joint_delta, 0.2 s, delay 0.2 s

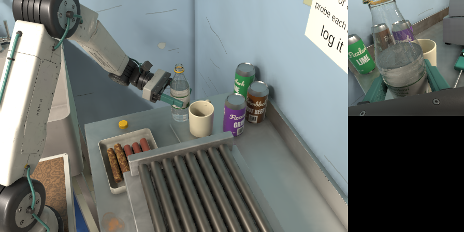R joints -53 39 109 -81 82 -32, 741 282 92, 75 -63 -20, -64 -77 0, 59. Camera 499 -582 846, 17 71 -68, 96 -27 -4

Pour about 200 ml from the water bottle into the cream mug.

R500494503499498499494
